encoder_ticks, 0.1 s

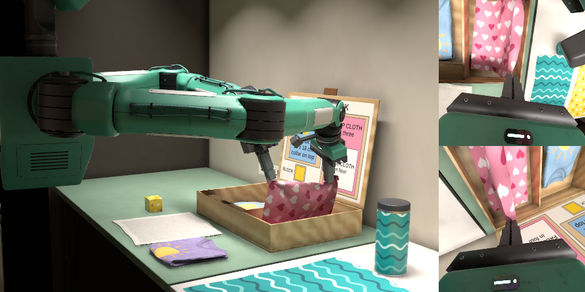R joints 87 27 -89 65 -87 65 -144, 796 -141 166, 26 31 -92, -5 95 31, 2. L joints 93 5 -96 86 78 -71 88, 612 -141 186, 28 -21 -94, 4 -97 23, 2. Torso joints 636. Base. Camera -74 -1432 493, 38 91 -15, 92 -39 0
3034,2360,1031,2793,1055,2783,412,2,3107,2103,961,3027,2937,1245,3051,2,636,0,0,2048

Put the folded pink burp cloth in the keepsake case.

3018,2372,1031,2791,1053,2771,395,2,3095,2074,952,2994,2930,1244,3048,2,636,0,0,2048
